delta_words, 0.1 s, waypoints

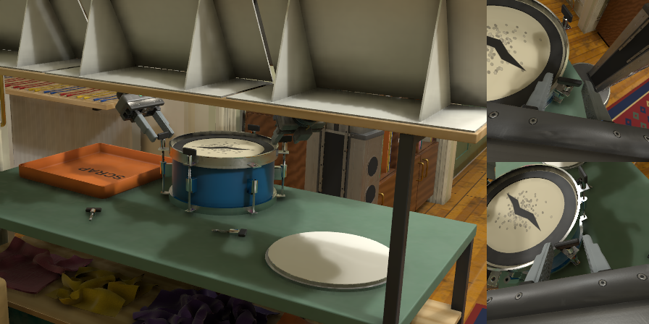R -192 409 1671, 59 64 -49, -64 0 -77, 46. L 115 409 1658, -26 64 72, 94 0 34, 46. Base. Camera 1386, 1 27 96, 100 -3 0

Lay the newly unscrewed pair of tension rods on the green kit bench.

R right 0 close 40 L down 1 away 1 tipnear 1 close 40 B500500500
